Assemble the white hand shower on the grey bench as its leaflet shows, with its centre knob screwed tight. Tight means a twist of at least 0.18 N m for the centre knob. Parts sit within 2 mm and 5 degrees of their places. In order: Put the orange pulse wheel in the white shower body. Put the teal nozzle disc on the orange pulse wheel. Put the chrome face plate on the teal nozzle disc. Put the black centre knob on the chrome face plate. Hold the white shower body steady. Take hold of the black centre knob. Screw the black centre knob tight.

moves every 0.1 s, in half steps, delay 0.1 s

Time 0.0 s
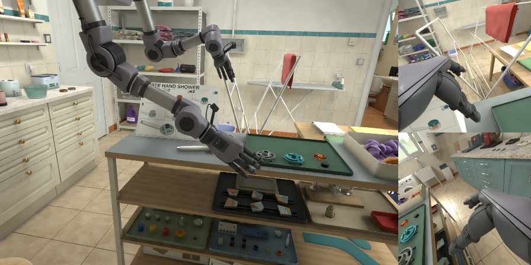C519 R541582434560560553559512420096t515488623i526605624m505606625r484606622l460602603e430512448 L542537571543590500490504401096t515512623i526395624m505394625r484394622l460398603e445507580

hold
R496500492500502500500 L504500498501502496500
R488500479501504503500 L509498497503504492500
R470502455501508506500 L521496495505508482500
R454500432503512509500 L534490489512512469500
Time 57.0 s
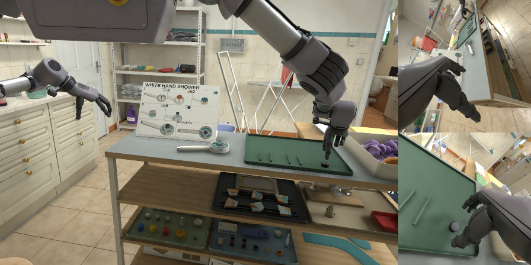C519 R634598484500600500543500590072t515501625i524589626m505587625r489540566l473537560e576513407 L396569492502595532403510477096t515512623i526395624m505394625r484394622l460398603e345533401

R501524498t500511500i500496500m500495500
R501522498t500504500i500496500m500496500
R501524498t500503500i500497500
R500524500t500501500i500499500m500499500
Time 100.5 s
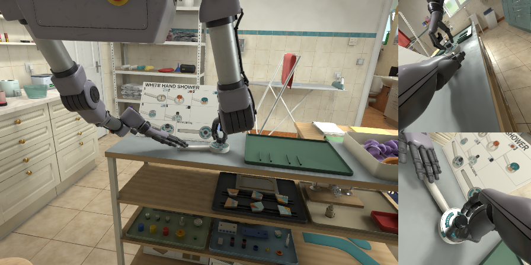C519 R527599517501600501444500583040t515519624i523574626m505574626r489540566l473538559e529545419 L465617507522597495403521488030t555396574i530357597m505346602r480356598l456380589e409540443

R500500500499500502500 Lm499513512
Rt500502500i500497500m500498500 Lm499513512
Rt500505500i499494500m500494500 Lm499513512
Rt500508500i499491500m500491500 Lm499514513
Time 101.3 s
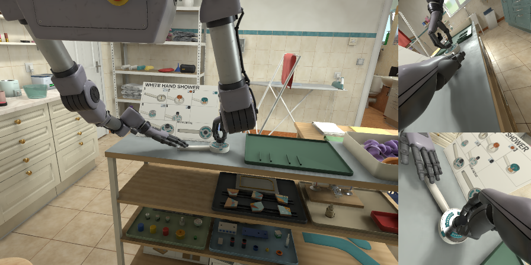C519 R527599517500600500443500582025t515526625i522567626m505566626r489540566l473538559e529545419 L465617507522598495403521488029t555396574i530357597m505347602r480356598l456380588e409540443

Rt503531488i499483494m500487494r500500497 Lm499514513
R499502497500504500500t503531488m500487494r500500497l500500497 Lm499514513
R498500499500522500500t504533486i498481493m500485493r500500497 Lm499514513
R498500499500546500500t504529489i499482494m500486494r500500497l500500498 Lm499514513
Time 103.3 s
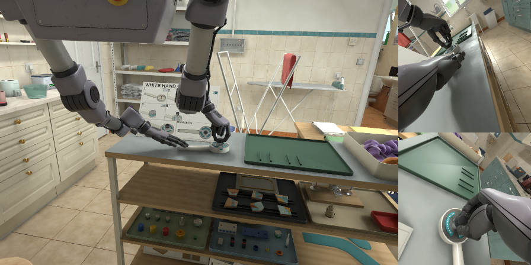C519 R527600518500600501586501449022t514527624i522564626m505563625r488542556l472540551e496537450 L465617507522598495403521488029t555396574i530357597m505347602r480356598l456380588e409540443

R502500497497588501500 Lm499514514
R502500497497568501500 Lm499514514
R502500497499540502500 Lm499514513
Rt505522493i499488496m500492497 Lm499513513
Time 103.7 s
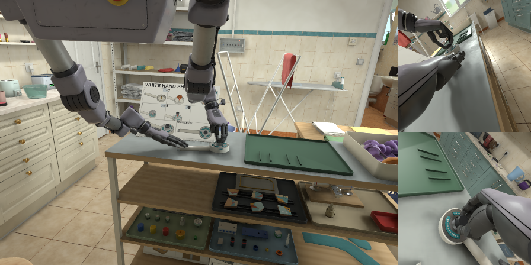C519 R527600517501600501540500408022t514527624i522564626m505564625r488543556l472541550e501527465 L465617507522598495403521488030t555396574i530357597m505346602r480356598l456380588e409540443

Lm499513513
Rt505521494 Lm499514513
Rt504517496i499491498m500494498 Lm499513513l500501501
Rt501506499i500497499m500498499 Lm499513513l500498497
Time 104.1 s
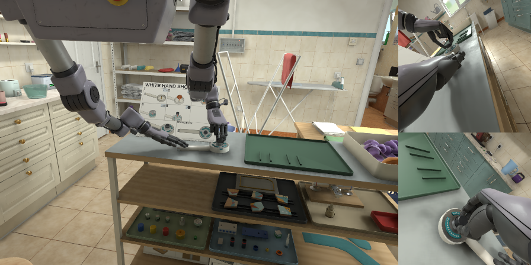C519 R527599517500600501534501406022t514527624i522564626m505564625r488543556l472541550e502526466 L465617507521598495403521488030t555396574i530357597m505346601r480356598l456380588e409540443

R504502498499498502500t499500500i500501500m500501500 Lm499514513
R504502498499494502500t500500499 Lm499515513
R501502498500490500500t500500499i500501500m500501500 Lm499515513
R499502497498476499500t501500500i500501500m500501500 Lm499514513
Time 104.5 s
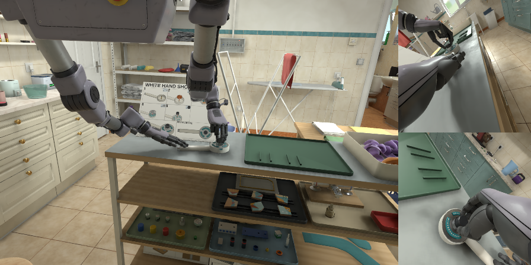C519 R527599517500600500536501407026t513525624i522566626m505565625r488543556l472541550e502526466 L465617507522598495403521488029t555396574i530357597m505346602r480356598l456380589e409540443

R498500499497456501500t501498500i500503500m500503500 Lm499514513
R497502501499426502500t501494500i501507500m500507500r500499503l500499502 Lm499515514
R496502499500402500500t501493500i501508500m500509500r500499505l500499504 Lm499515514
R495502497500392500500t501496500m500506500r500499505l500499504 Lm499515514
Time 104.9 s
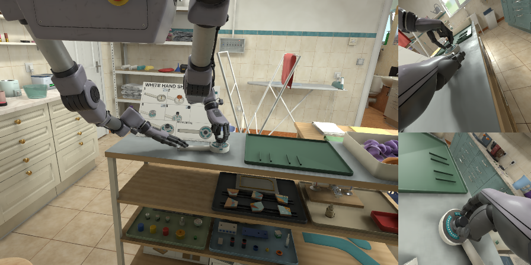C519 R528599518499600500563500422032t514522624i522569626m505569625r488543557l472540551e499530460 L465617507522598495403521488029t555396574i530357597m505347602r480356598l456380588e409540443

R497502498500390500500t501500500i500502500m500502500r500499505l500499505 Lm499515514
R498502499500386500500t500501500r500499505l500499504 Lm499515514
R497502498501388498500r500499504l500499504 Lm499514514
R497502498503388499500r500499502l500499502 Lm499514514
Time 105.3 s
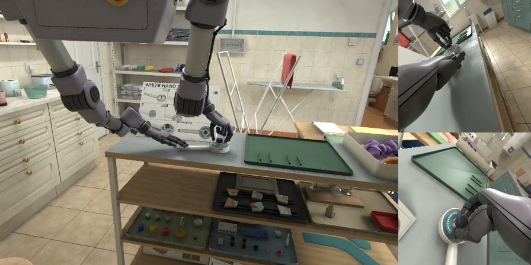C519 R527600518499600498599501488041t515519624i523575626m505575625r489541564l473539557e494541440 L465617507522597495403521488029t555396574i530357597m505347602r480356598l456380588e409540443

R498502496503386499500 Lm499514514
R499500497502386501500 Lm499514514
R499500497502386501500 Lm499514513
R500498500502386501500 Lm499515514
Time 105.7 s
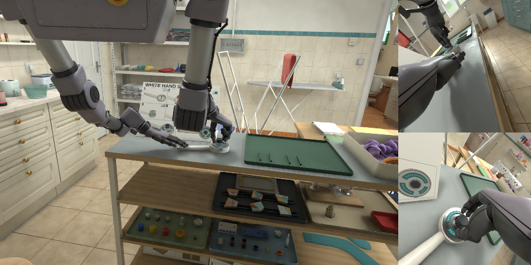C519 R527600517501600498579501562041t515519624i523575626m505575625r489540566l473538559e497547422 L465617507522597495403521488030t555396574i530357597m505346602r480356598l456380588e409540443

R499500497502386501500 Lm499515513
R500498500503386502500 Lm499514513
R498500499502386504500 Lm499514513
R498500499501388503500 Lm499514513l500501501
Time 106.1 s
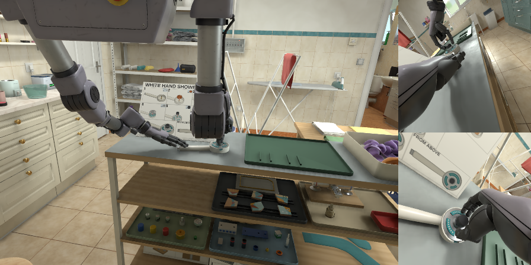C519 R527600517502600499511501599041t515519624i523575626m505575625r489540566l473538559e511548414 L465617507522597495403521488029t555396574i530357597m505347602r480356598l456380588e409540443

R498500499501386503500 Lm499514513l500498497
R500498500499386504500 Lm499514513
R500498500499386504500 Lm499514513
R500496500499388504500 Lm499514513
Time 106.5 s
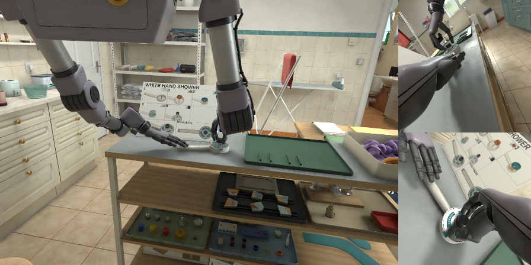C519 R527600517502600500437501578041t515519624i523575626m505575625r489540566l473538559e529545420 L465617507522597495403521488029t555396574i530357597m505347602r480356598l456381589e409540443

R500498500498386503500 Lm499514513
R500498500499388502500 Lm499514513
R497498501498386503500 Lm499514513
R498498499497388501500 Lm499513513
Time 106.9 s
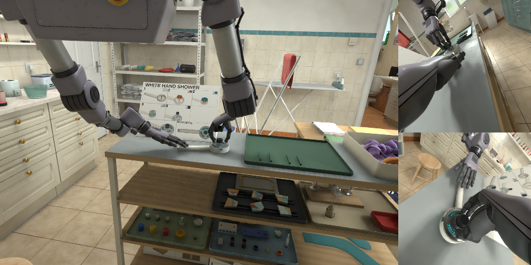C519 R527600517501600502400501509041t515519624i523575626m505575625r489540566l473538559e532538441 L465617507522597495403521488029t555396574i530357597m505347602r480356598l456380588e409540443

R497496501497388501500 Lm499514513
R497498501497388501500 Lm499514513
R497498501497392501500 Lm499514513
R496496499498408499500 Lm499514513
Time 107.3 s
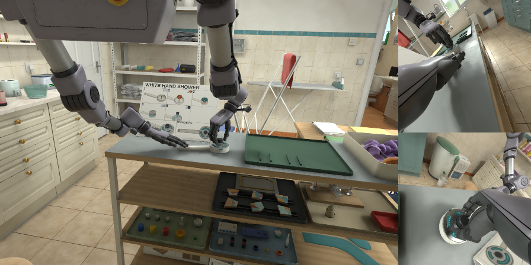C519 R528600517499600502424501435041t515519624i523575626m505575625r489540566l473538559e521527464 L465617507522598495403521488029t555396574i530357597m505347602r480356598l456380588e409540443

R497496498497430498500 Lm499513513
R498498496497460498500 Lm499513513
R498498499498484499500 Lm499514513
Lm499513513
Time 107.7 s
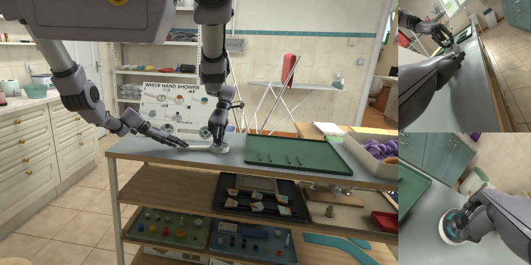C519 R527600517499600501465500407041t515519624i523575626m505575625r489540566l473538559e513519473 L465617507522598495403521488030t555396574i530357597m505346602r480356598l456380588e409540443

Lm499513512
Rt500501500i500497500m500498500 Lm499514513
Rt500505500i499494500m500495500 Lm499514513
Rt500508500i499491500m500492500 Lm499514513l500501501
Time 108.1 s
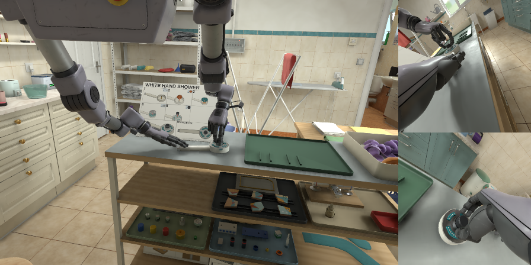C519 R527600517499600500466500406040t515519624i523574626m505574625r489540566l473538559e513519473 L465617507522598495403521488029t555396574i530357597m505346602r480356598l456380588e409540443

Rt500510500m500493500 Lm499514513l500498497
Rt500505501i499494500m500495500 Lm499514513
Rt500499500i500498499m500499500 Lm499514513
R498502499t501514496i499491497m500493497r500500499l500500499 L496512495m499514513
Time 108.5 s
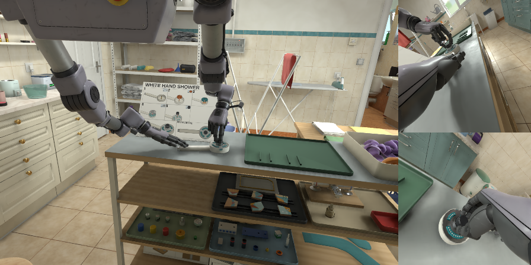C519 R527599517499600500466500406025t515526625i522566626m505566626r489540566l473538559e513519473 L465617507522597495403521488029t555396574i530357597m505347602r480356598l456381589e409540443

Rt503529489i499484495m500487494r500500497l500500497 Lm499514512
R498500499500506500500t505538483i498480493m500483492 Lm499514513
R498500499500538500500t505537483i498479492m500483492r500500497l500500498 Lm499514513
R498502499500574500500t505537483i498477492m500481492r500500497l500500498 Lm499514513
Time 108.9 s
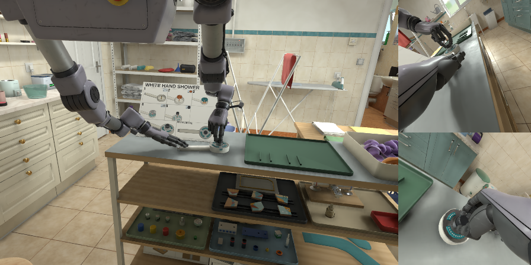C519 R527600517499600500464500407021t515528624i522565626m505565625r489540563l473538557e513519473 L465617507522597495403521488029t555396574i530357597m505347602r480356598l456380588e409540443

R499502497500594500500t504535484i498478492m500482492l500500498 Lm499514514
R499502497502600501500t504532487i498480493m500484493r500500497l500500498 Lm499515514
R499502497502600501500t505529489i499483494m500486494l500501498 Lm499514514
R499502497501598503500t505525491i499485495m500487495r500501497l500501498 Lm499514514
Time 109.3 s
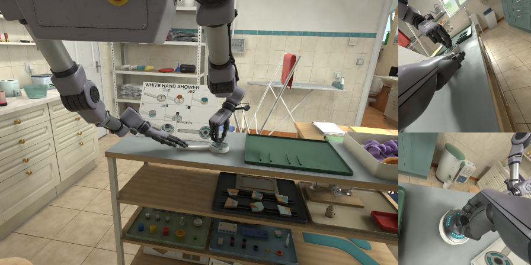C519 R527600517500600501419501442021t513528624i522564626m505565625r489540560l473538554e522528462 L465617507522597495403521488029t555396574i530357597m505346602r480356598l456380588e409540443

R499502497501600503500t505522493i499486496m500489496l500501498 Lm499514513
R499502497502600501500t504520493i499488496m500490496 Lm499514513
R499502497502594501500t504519494m500490497r500501499l500501499 Lm499514513
R501500498502584501500m500491497 Lm499514513
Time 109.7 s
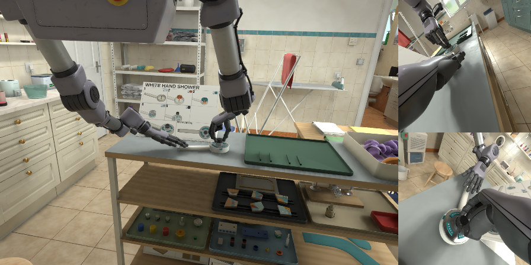C519 R527600517501600500400501508022t514528624i522564626m505565625r488541557l473539552e531538442 L465617507522597495403521488029t555396574i530357597m505347602r480356598l456380588e409540443

R502500501502572501500t505522493m500490496r500501499l500501499 Lm499514513
R503502499503566499500t505523493i499487496m500489496r500501499 Lm499514513
R503500499501556498500t506524492m500488495 Lm499515514
R501500498501548498500t506525491i499486495m500487495 Lm499515514l500501501
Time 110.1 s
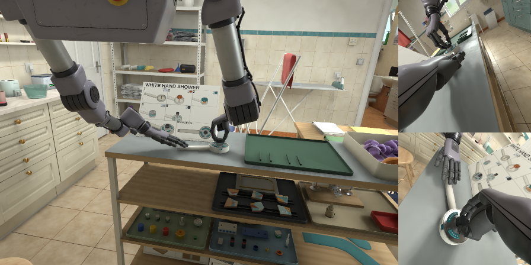C519 R526600517500600500417500556022t513528624i522564626m505565625r488542556l472540551e533542427 L465617507522597495403521488029t555396574i530357597m505346602r480356598l456380588e409540443

R502500501501542498500 Lm499515514l500498497
R503500499501534498500t507525492 Lm499515514
R503500499501524498500 Lm499515514
R503500499500516500500t508526491 Lm499515514
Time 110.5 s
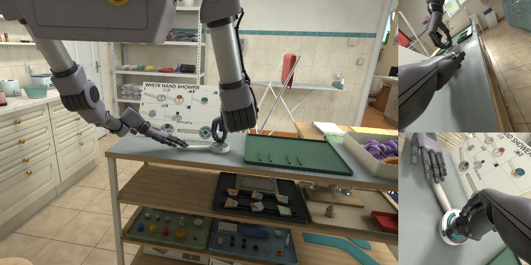C519 R526600517500600500437500578022t512528624i522563625m505565625r488543555l472540551e530545420 L465617507522597495403521488030t555396574i530357597m505346602r480356598l456381589e409540443

R503500499500512500500 Lm499515514
R503500499501510498500t509525492i499487496m500488495 Lm499515514
R503500499501508498500 Lm499515514
R502500501500508500500 Lm499515514
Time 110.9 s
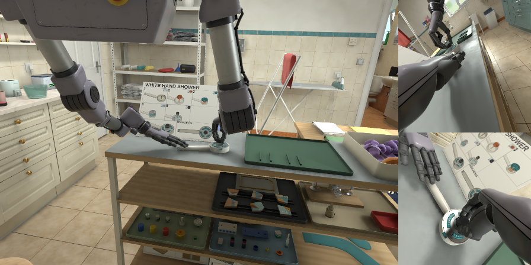C519 R526600517500600501445500583022t512527624i522563625m505565625r488543555l472540551e528545418 L465617507522598495403521488029t555396574i530357597m505346602r480356598l456380588e409540443

R502500501500508500500t509524492 Lm499515514
R503500499499508497500 Lm499515514
R503500499499508497500 Lm499515514
R502500501500508500500 Lm499515514
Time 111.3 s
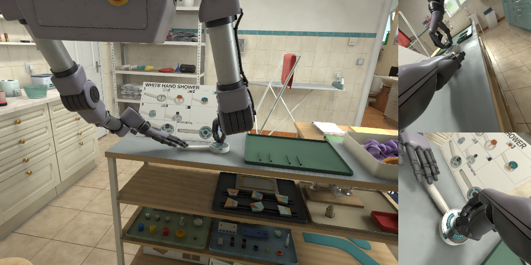C519 R526600517500600501448500586022t513527624i522564625m505565625r488543555l472540551e527546418 L465617507522598495403521488029t555396574i530357597m505346602r480356598l456380588e409540443

R503500499500508500500t509523493i499488496m500489496 Lm499515514
Lm499515514
R502500501501504498500 Lm499515514
Lm499515514
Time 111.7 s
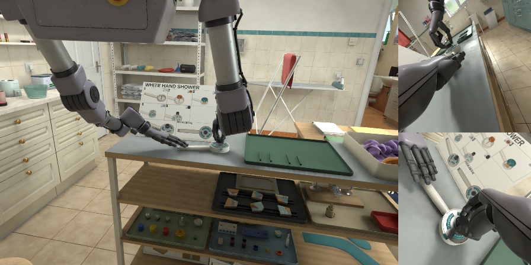C519 R526600517500600500452500588022t514527624i522564625m505565625r488543555l472540551e527546417 L465617507522598495403521487029t555396574i530357597m505346602r480356598l456380588e409540443

Lm499516514
R503500499 Lm499516515
R503500499500504500500t503524492i499488496m500488495 Lm499516515
R503500499500520500500 Lm499516515l500501501
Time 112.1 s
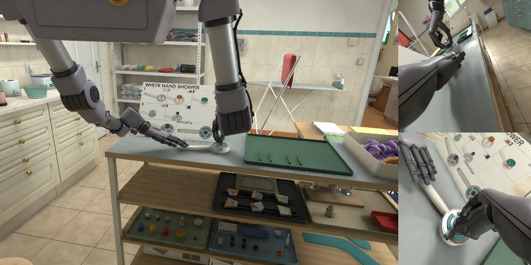C519 R526600517501600501453500588021t518528624i522563625m505565625r488543555l472540551e526546417 L465617507522598495403521487029t555396574i530357597m505346602r480356598l456380588e409540443

R504500501498534499500 Lm499516515l500498497
R503500499499540497500 Lm499516515
R504500501501538498500 Lm499516515
R504500501501532498500 Lm499517515
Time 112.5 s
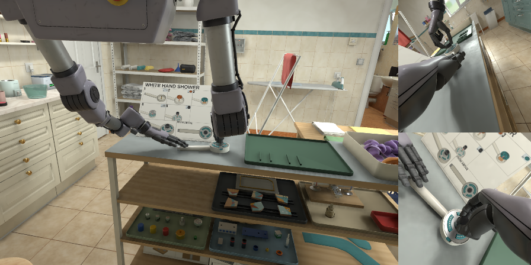C519 R526600517500600500470500595021t516528624i522562625m505566625r488543555l472540551e522547415 L465617507521598495403521487030t555396574i530357597m505346601r480356598l456381589e409540443

R504500501499528497500t502521492i499492497m500486494 Lm499517516
R504500501499524497500 Lm499517516
R504500501501520498500 Lm499517515
R504500501500512500500t499519493i500495498 Lm499517516
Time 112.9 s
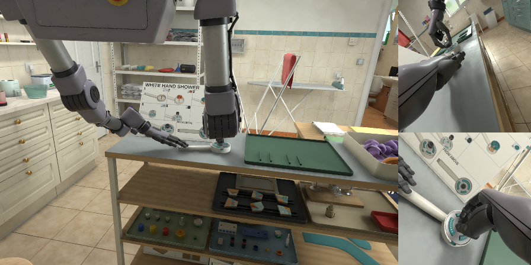C519 R526600517501600500490500599016t519531623i521558624m505566625r488543555l472540551e517548413 L465617507521598495403520488030t555396574i530357597m505346601r480356598l456380588e409540443

Lm499517516
Rt499520493i500495499m500485494 Lm499517516
R506498499499500497500t499520493 Lm499517516
Rt498519493 Lm499517515
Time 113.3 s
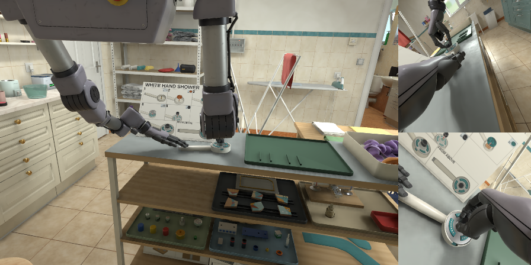C519 R526600517500600500495500600015t518531623i521558624m505566625r488543555l472540551e515548413 L465617507521598495403520488030t555396574i530357597m505346602r480356598l456380588e409540443

Ri500496498m500486494 Lm499517515
R504500501t498517494i500497499 Lm499517515
R501500498500500500500t498516495i500498499m500487495 Lm499517515
Lm499517515
Rt498516495 Lm499517515
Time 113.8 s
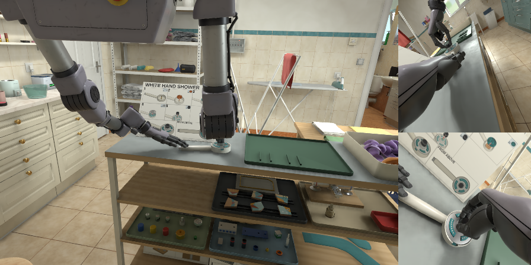C519 R526600517500600501495499600016t517531623i521558624m505566625r488543555l472540551e515548413 L465617507521598495403521488029t555396574i530357597m505347602r480356598l456380588e409540443

Lm499517515
R500500500500500500500 Lm499517515
Lm499517515l500501501
Lm499517515l500498497
Lm499517515
R498500499500500500500t498517494i500499500m500486494 Lm499517515
Lm499516515
Lm499516515
Lm499516515
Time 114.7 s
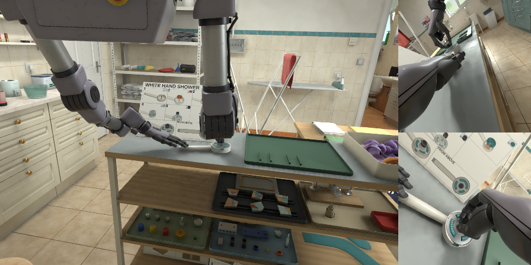C519 R526600517500600501496499600015t515531623i521557624m505566625r488543555l472540551e515548413 L465617507521598495403521488029t555396574i530357597m505347602r480356598l456380588e409540443

Lm499517515
Rt499509497i501500500m500492497 Lm499517515
Rt500501500m500499500 Lm499517515
Rt500499500m500501500 Lm499516515
Ri500501500 Lm499516515
Rt499500500i500502500m500501500 Lm499516515
Ri500502500 Lm499517515
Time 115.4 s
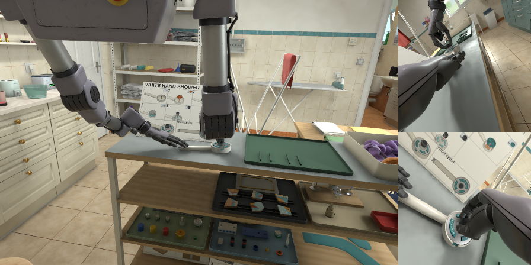C519 R526600517500600501495499600019t516528624i521558624m505568626r488543555l472540551e515548413 L465617507522598495403521488029t555396574i530357597m505347602r480356598l456380588e409540443

Rt500496500i500505501m500504500 Lm499517515
Rt499491500i501512501m500507500r500498504l500498504 Lm499517515
Rt499487500i501515501m500509500r500499505l500499504 Lm499516514
Rt499491500m500506500r500500506l500499505 Lm499516514
Rt500497500i501506500m500502500r500499506l500499505 Lm499516514
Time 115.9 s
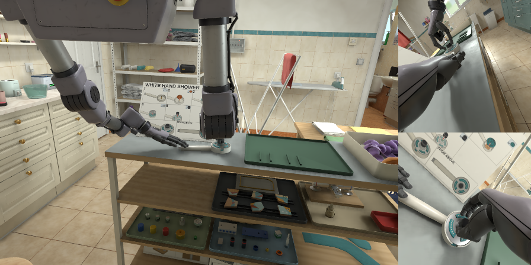C519 R526600517500600501495499600037t515520624i523570625m505575626r488541559l473539554e515548413 L465617507522597495403521488029t555396574i530357597m505347602r480356598l456380588e409540443

Lm499516514
Rr500499503l500499503 Lm499516514
Lm499515514
Rr500500501 Lm499515514l500501501
Lm499515514l500498497
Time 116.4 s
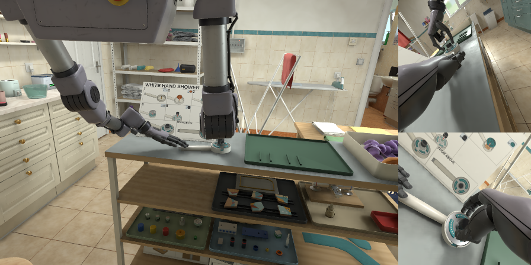C519 R526600517500600501495499600044t515517624i523576625m505577626r489540565l473537559e515548413 L465617507522597495403521488029t555396574i530357597m505347602r480356598l456380588e409540443

Lm499516515
R501502498 Lm499516515
R506502499498498499500t501506500i500497500m500496499l500500499 Lm499516515
R506502499499496497500t500501500i500499500m500498499l500501500 Lm499516515
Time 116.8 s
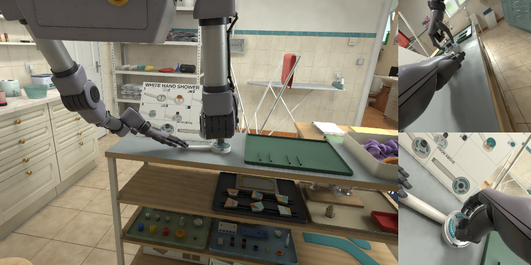C519 R526600517500600501495499600044t515517624i523576625m505577626r489540566l473537560e515548413 L465617507522598495403521488029t555396574i530357597m505347602r480356598l456380588e409540443

R503500499499494497500t500504500i500499500m500498500l500501500 Lm499516515
R501500498498488499500t500499500l500500501 Lm499516514
R503500499500474500500 Lm499516514
R503500499500452500500t500499500 Lm499516514
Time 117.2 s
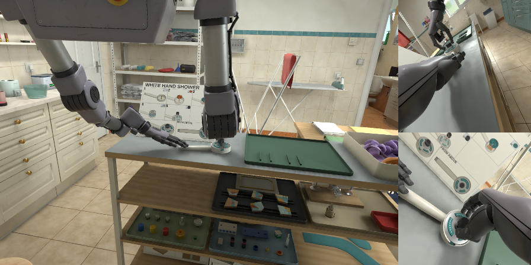C519 R527600517501600500489500599039t515520624i523574625m505574625r489540566l473538560e517548413 L465617507522598495403521488029t555396574i530357597m505347602r480356598l456380588e409540443

R502500497497428501500m500501500 Lm499515514
R502498497497412501500 Lm499515514
R504498498499404502500 Lm499515514
R504498498501412503500 Lm499516515
